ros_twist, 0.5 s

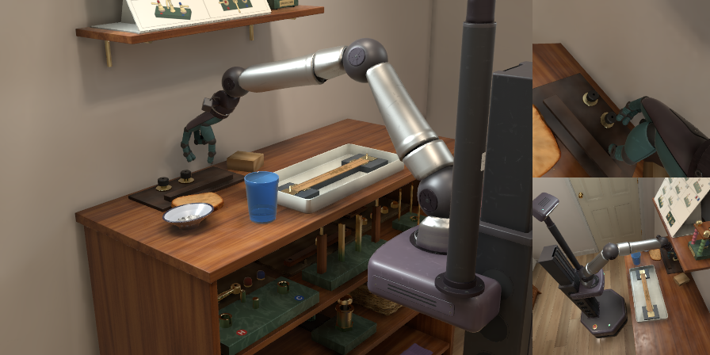R 743 75 80, -1 0 -100, 96 28 -1, 44, tips 15 17 125, 23 76 126, 6 76 126, -10 40 67, -21 39 60. Base. Camera -575 1205 642, 65 -68 -34, -73 -68 -3

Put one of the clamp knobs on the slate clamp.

twist: {linear: {x: 0.037, y: 0.033, z: -0.008}, angular: {x: 0.00, y: 0.00, z: 0.04}}
gripper: {position: 0.044}
thumb: {thumb_x: 0.000, thumb_y: 0.000, thumb_z: 0.000}
index: {index_x: 0.000, index_y: 0.000, index_z: 0.000}
middle: {middle_x: 0.000, middle_y: 0.000, middle_z: 0.000}
ring: {ring_x: 0.000, ring_y: 0.000, ring_z: 0.000}
little: {little_x: 0.000, little_y: 0.000, little_z: 0.000}
cmd_vel: {linear: {x: 0.000, y: 0.000}, angular: {z: 0.000}}
